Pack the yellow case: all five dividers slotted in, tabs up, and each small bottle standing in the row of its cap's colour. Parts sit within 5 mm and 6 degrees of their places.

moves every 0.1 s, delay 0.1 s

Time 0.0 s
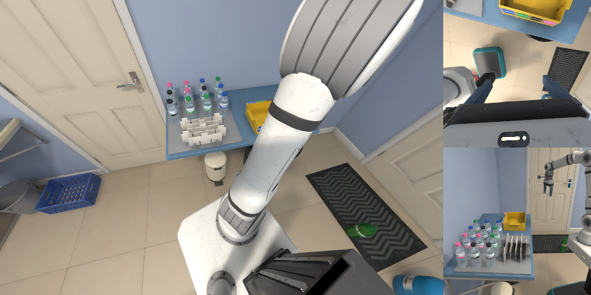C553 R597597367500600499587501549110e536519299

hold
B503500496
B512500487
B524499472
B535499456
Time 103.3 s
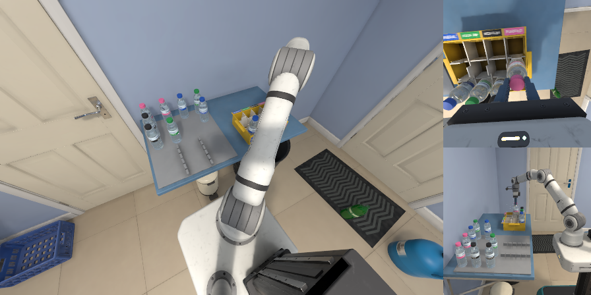C553 R585632435500600500590500544030e550550351

R500511500500500500520
R500506500
hold
hold
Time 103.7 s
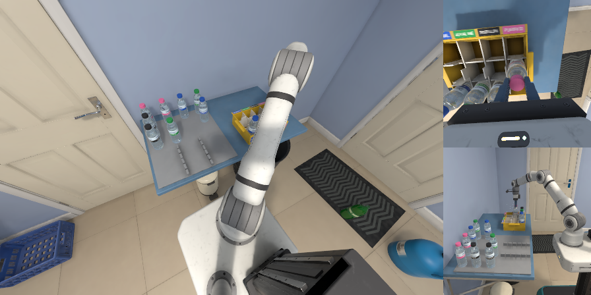C553 R585637435500600500590500544031e550552352

hold
hold
hold
hold
R500487500
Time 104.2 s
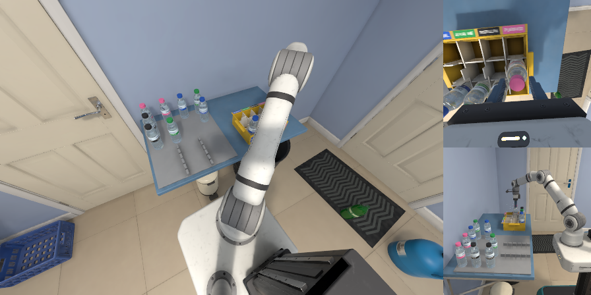C553 R585637435500600500590500544050e550552352

R498473499
R490465497
R480467496
R466477495
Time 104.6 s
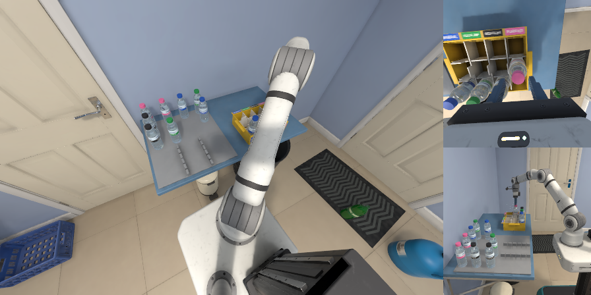C553 R583628434500600500590500544050e548549350

R454488492
R447495490
R445498490
R444499490
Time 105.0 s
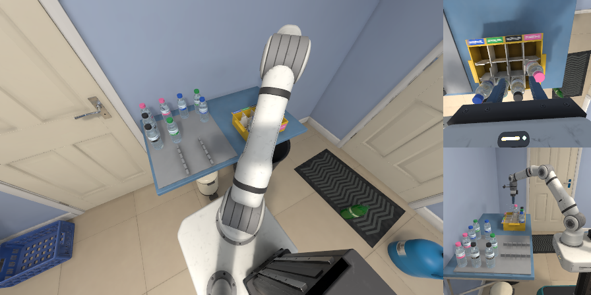C553 R566622431501600500590499544050e539540344

R444500490
R444499490
R445499490
R444499490
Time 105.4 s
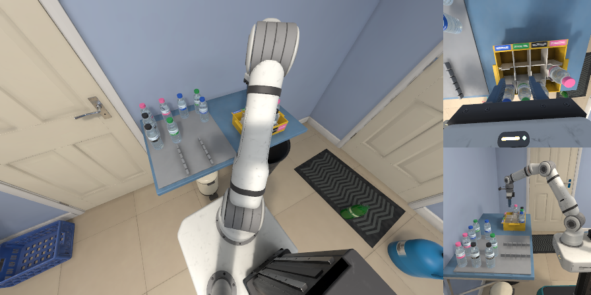C553 R543622427501600500590499544050e529534339

R444500490
R444499490
R445500490499500501500
R444499490
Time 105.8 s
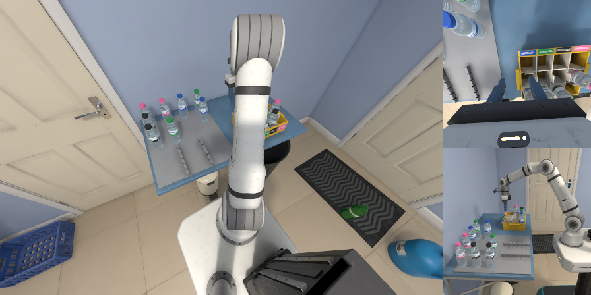C553 R520621423501600500590499544050e520531335

R444499490
R444499490
R445500490
R445500491
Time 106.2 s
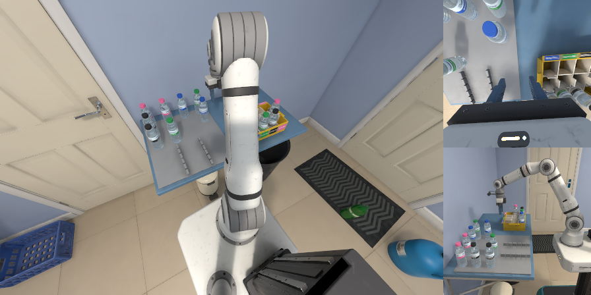C553 R497621419501600500590499544050e511530333

R444500491500500501500
R444499490
R444499490
R445499490
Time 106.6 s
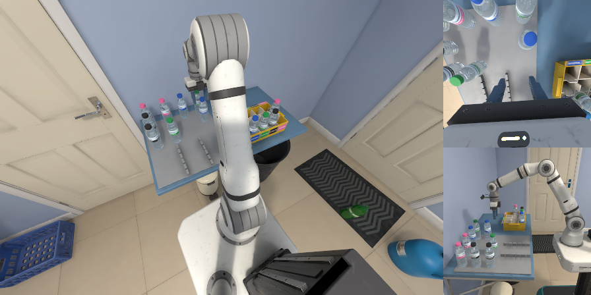C553 R473621415501600500590500544050e502531332

R444500490
R444500490
R444499490
R445499490
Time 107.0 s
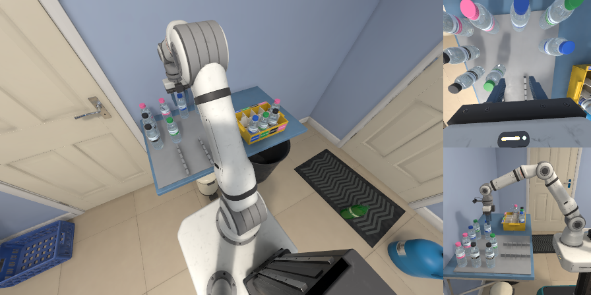C553 R450621411501600500590499544050e492534333

R445499490
R444500490
R444500490
R445500490
